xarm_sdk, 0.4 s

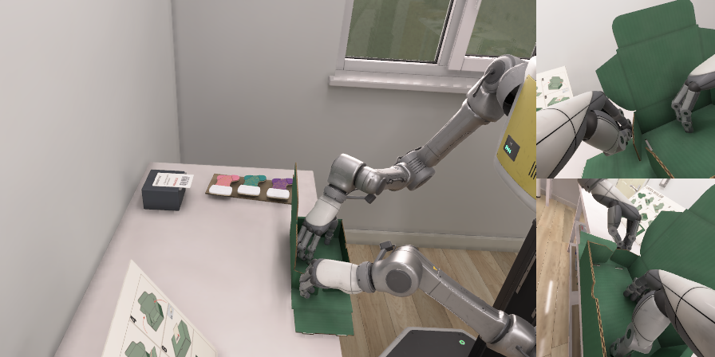R 548 -38 818, 0 0 -100, 68 74 0, 83, tips 11 2 134, 25 101 136, 6 101 134, -11 103 131. L 585 125 848, 33 -35 -88, -93 1 -36, 0, tips 20 -54 129, 25 -60 137, 6 -45 130, -11 -55 132. Base. Camera 721 858 1598, -2 -85 -53, -100 -1 6
right.set_servo_cartesian([547.9, -38.1, 817.6, 179.8, 0.1, 137.5])
right.set_gripper_position(679)
right.move_thumb(10.6, 1.9, 134.2)
right.move_index(24.6, 100.8, 135.6)
right.move_middle(6.2, 101.0, 134.3)
right.move_ring(-11.0, 103.3, 131.3)
left.set_servo_cartesian([585.1, 125.4, 848.3, -157.6, -18.7, -98.4])
left.set_gripper_position(0)
left.move_thumb(19.6, -54.0, 128.7)
left.move_index(25.4, -60.1, 137.1)
left.move_middle(5.9, -45.3, 130.1)
left.move_ring(-11.1, -55.2, 131.6)
base.move(0.0, 0.0, 0.0)

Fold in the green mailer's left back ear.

right.set_servo_cartesian([546.3, -39.9, 804.9, 181.7, 0.0, 137.5])
right.set_gripper_position(692)
right.move_thumb(10.1, 1.7, 134.2)
right.move_index(24.7, 101.4, 136.0)
right.move_middle(6.3, 101.6, 135.4)
right.move_ring(-11.8, 103.4, 132.1)
left.set_servo_cartesian([582.5, 114.9, 848.2, -156.9, -16.8, -97.8])
left.move_thumb(25.5, -80.0, 112.3)
left.move_index(19.7, -33.0, 123.9)
left.move_middle(5.7, -43.0, 128.5)
left.move_ring(-11.5, -55.3, 131.5)
base.move(0.0, -0.1, 0.0)
